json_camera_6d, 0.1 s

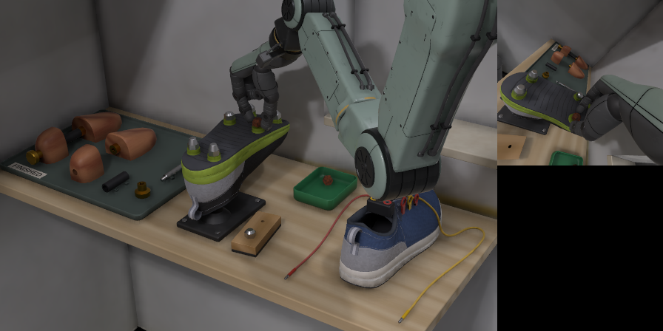R 17 -90 1538, 8 86 51, -69 -32 65, 13, tips 21 33 149, 21 77 150, 8 54 77, -14 51 69. Camera 1647, -4 -87 -49
{"arm": {"position": [0.017, -0.090, 1.538], "rotation": [-0.723, 0.401, -0.563, -0.687, -0.325, 0.651], "gripper": 0.013, "thumb": [0.021, 0.033, 0.149], "index": [0.021, 0.077, 0.150], "middle": [0.008, 0.054, 0.077], "ring": [-0.014, 0.051, 0.069]}}

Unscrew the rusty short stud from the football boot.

{"arm": {"position": [0.017, -0.091, 1.538], "rotation": [-0.899, 0.245, -0.364, -0.437, -0.416, 0.797], "gripper": 0.014, "thumb": [0.020, 0.033, 0.149], "index": [0.021, 0.079, 0.150], "middle": [0.008, 0.053, 0.082], "ring": [-0.014, 0.050, 0.075]}}
